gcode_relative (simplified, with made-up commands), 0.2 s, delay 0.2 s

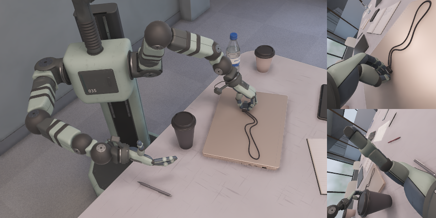R 485 276 138, -59 80 14, 64 57 -51, 81, tips 102 1 27, 19 96 101, 3 98 104, -11 98 99. L 237 583 40, 0 -1 -100, -32 -95 1, 14, tips 13 -24 104, 18 -51 105, 3 -51 105, -10 -50 102. Camera 1186 381 956, -72 -9 -68, -2 99 -11

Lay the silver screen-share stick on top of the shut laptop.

T1 G91 G1 X-0.3 Y-0.1 Z0.2
T2 G91 G1 X0.3 Y-0.4 Z0.3 A0.0 B0.0 C0.0 S0.0
T2 M100 (thumb) -0.7 6.6 4.4
T2 M100 (index) 0.3 -3.8 2.5
T2 M100 (middle) -0.2 -1.7 1.0
